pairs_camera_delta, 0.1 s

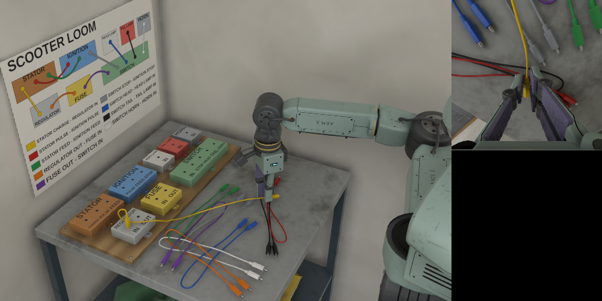R 106 111 1379, 3 83 56, -30 -53 79, 10. Base. Camera 892, -1 -83 -56

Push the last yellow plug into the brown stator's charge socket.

position x=-33 y=-23 z=-23 rotation rx=+0.5 ry=+0.4 rz=+4.4 grip=-10 | base forward=+0 left=+0 turn_left=+0.0
